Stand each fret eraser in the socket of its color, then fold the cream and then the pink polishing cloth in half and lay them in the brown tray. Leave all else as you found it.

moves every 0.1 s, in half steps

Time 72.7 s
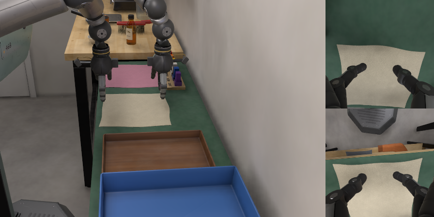C529 R451645548500600500489500599052t500465645i523603629m500534647r477603629e446540482 L503645553500600499511500401051t500535645i523398629m500466647r477397629e456543605

hold
hold
hold
R503506495500502500500 L499506496502502499500
R511518488502506499500 L500520492
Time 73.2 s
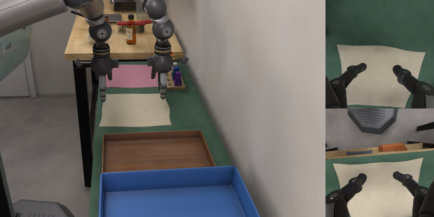C529 R452646547500600500490500599052t500465645i523603629m500534647r477603629e447541482 L503646553500600500510500401051t500535645i523398629m500466647r477397629e457543605

R512530486 L499532490502502499500
R507540489 L500542494
R499542498 L499544498
R496538501 L496540501
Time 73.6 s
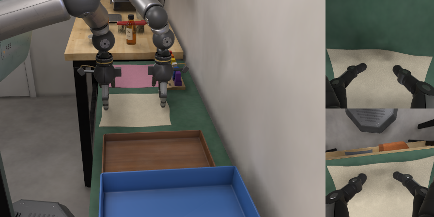C529 R454654546500600501492499600052t500465645i523603629m500534647r477603629e449546481 L503654552500600501509501400051t500535645i523398629m500466647r477397629e459548602

R498530499 L496530501
R498524499 L498524499
R498516499 L497516497
L498512499
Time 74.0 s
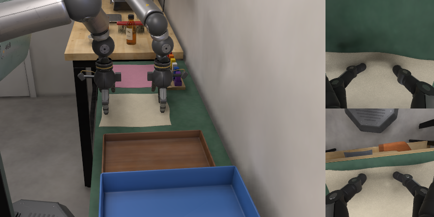C529 R454658546501600500492500600052t500464645i523603629m500534646r477603629e449549483 L503659552500600501509501400052t500535645i523398629m500465646r477397629e460551602

R497510497
R497506497 L498508501
L498506501t500502501m500501501
hold
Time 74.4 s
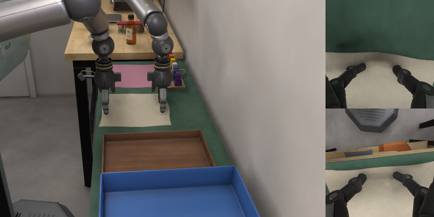C529 R454658546501600500492500600052t500464645i523603629m500534646r477603629e449549483 L503659552500600501509501400052t500535644i523398629m500465646r477397629e460551602

Lm500501501
Rm500500501 Lt500502501m500501501
hold
Lt500482500
R497506497 Lt500480499
L498508501t500479498
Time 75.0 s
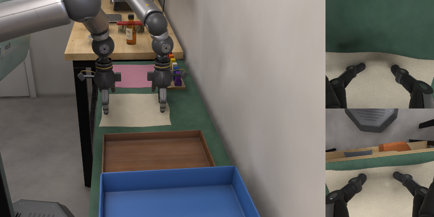C529 R454658546501600500492500600052t500465645i523603629m500534647r477603629e449549482 L503659552500600500509500400048t500529646i523398629m500463647r477397629e460551602

Lt500478497
R498506499t500499500 Lt500478496m500504500
hold
Lt500490497
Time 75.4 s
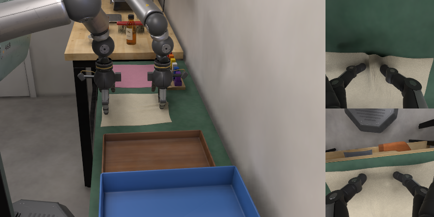C529 R454658546500600500492500600052t500464645i523603629m500534647r477603629e449549482 L503659552500600501509501400024t500507643i523398629m500465646r477397629e460551602

hold
hold
hold
hold
Rt500519500
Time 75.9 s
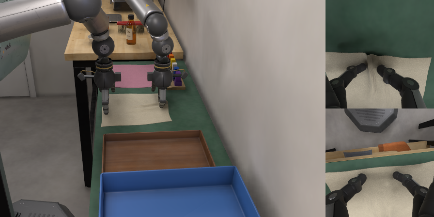C529 R454658546500600501492499600052t500464645i523603629m500534647r477603629e449549482 L503659552500600502509502400020t500503642i523398629m500466646r477397629e460551601

Rt500520500
Rt500521499
Rt500523497
Rt500523496
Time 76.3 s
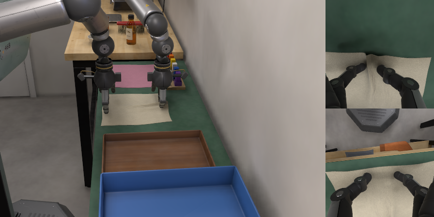C529 R454658545501600499492501600041t500477646i523603629m500536647r477603629e449549482 L503659552500600502509502400021t500503642i523398629m500465646r477397629e460551601

Rt500523495
hold
hold
hold
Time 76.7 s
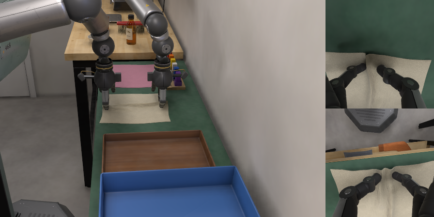C529 R454658546500600501492499600019t500495642i523603629m500532646r477603629e449549482 L503659552500600502509502400020t500503641i523398629m500466646r477397629e460551601

hold
hold
R496502499t500496503m500497500 L498504499t500504503m500503500
R498500499t500498503m500496500 L498502499t500502503m500505500
Rt500499503m500496500 Lt500501503
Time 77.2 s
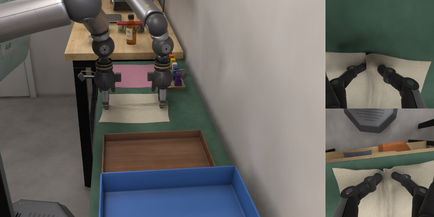C529 R454658546500600501492499600018t500495643i523603629m500530646r477603629e449549482 L503659552500600502509502400021t500505643i523398629m500466646r477397629e460551601

Rt500501502m500496501 Lt500498502
Rt500502501m500495500 Lt500497501
R497502497t500503501m500495500 Lt500497500
Rm500494499 Lm500505500
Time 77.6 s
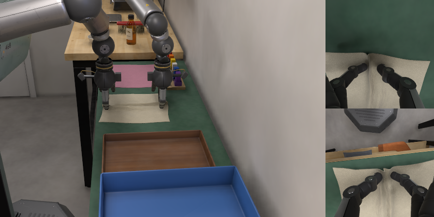C529 R454658546500600501492499600014t500497645i523603629m500529647r477603629e449549482 L503659552500600501509501400017t500503645i523398629m500468646r477397629e460551602

Rt500499500m500494500
Rt500499500
Rm500495500
Rm500495500
Rm500494500 Lm500505500
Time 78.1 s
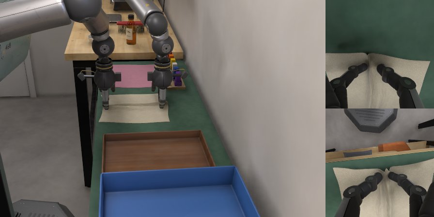C529 R454658546500600501492499600009t500496645i523603629m500523647r477603629e449549482 L503659552500600501509501400017t500503645i523398629m500468647r477397629e460551602

Lm500501500
Rm500494500 Lt500494497i500502502m500509498r500502502
Rm500499500 Lt500489494i500505504m500519495r500505504
Rt500506497i500498502m500490497r500498502 Lt500485492i500506505m500526493r500506505
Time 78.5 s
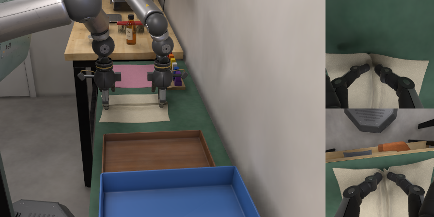C529 R454658546500600501492499600008t500496645i523603629m500521647r477603629e449549482 L503659553500600501509501400008t500499643i523399631m500473645r477399631e460551602

Rt500512494i500495504m500481493r500495504 Li500506505r500506505
Rt500516492i500494505m500475490r500494505 Li500506505m500518495r500506505
Ri500494505r500494505 Li500507505r500506505
Ri500494505r500494505 Li500507504m500519494r500507505
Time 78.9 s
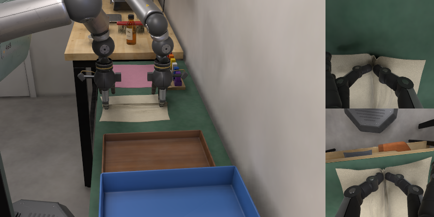C529 R454658546500600501492499600001t500499644i523597634m500517646r477596634e449549482 L503659553500600501509501400001t500496642i523408638m500478645r477407637e460551602

R497500497i500494505r500494505 L499498496t500491495i500507504
R497490497i500493505r500493505 L499488496i500507504
R498476499 L499474496i500507504r500502501
R498456499 L498454499i500507504r500502501
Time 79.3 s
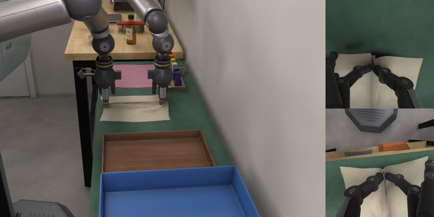C529 R454655546500600501492499600001t500499644i523589640m500517646r477589640e449548481 L503656552500600501509501400000t500496642i523417642m500479645r477412640e459550602

R498440499i500498501r500498501 L496436499i500507503r500503502
R497424497i500498501r500498501 L496420499r500504502
R497414497i500497502r500497502e481446487 L497410497
R499406498i500496502r500496502e478442488 L498402499r500502501
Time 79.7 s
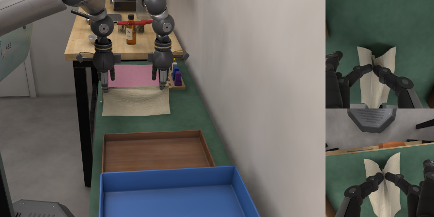C529 R454638546500600501492499600001t500499644i523587641m500517646r477587641e446538478 L503638552500600501509501400000t500496642i523423645m500479645r477416643e456540604

R499408498e478448488 L498404499r500502501
R498416499i500498501r500498501e478456490 L498414499r500503501
R499428498i500498501r500498501e481464493 L498426499r500502501
R499444498i500497501r500497501e484472496 L498442499r500502501
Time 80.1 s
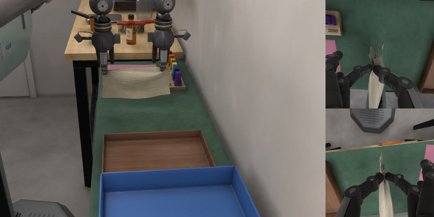C529 R454621546500600501492499600001t500499644i523583643m500517646r477583643e441528475 L503621552500600501509501400000t500496642i523423645m500479645r477419644e451531604

R499460498i500498501r500498501 L498458499r500503501
R498480499i500498501r500498501 L497478497r500502501
R498494499i500497501r500497501 Lr500502501
Ri500498501r500498501
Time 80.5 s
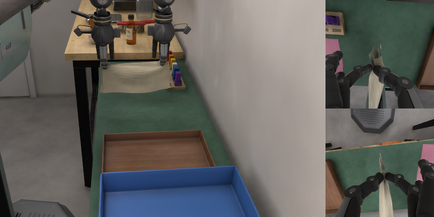C529 R454617546500600501492499600001t500499644i523579645m500517646r477579645e440525475 L503617552500600501509501400000t500496642i523423645m500479645r477421645e450528603

Ri500498501r500498501
Lr500501500
hold
hold
